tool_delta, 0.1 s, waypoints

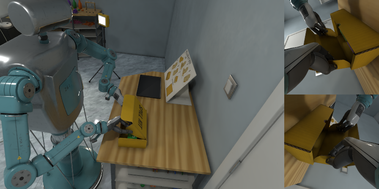R 7 695 579, 92 36 -17, 25 -17 95, 0, tips 16 37 123, 21 49 124, 5 52 123. L 19 690 771, 92 37 11, -18 17 97, 0, tips 16 -36 123, 21 -48 124, 4 -50 124. Base. Camera 818, 6 62 78, 100 -9 0

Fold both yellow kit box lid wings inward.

R526489501490478493500t501525489i498480488m499500500 L524511499510477507500t502474489i498518490m501505497 B501500500
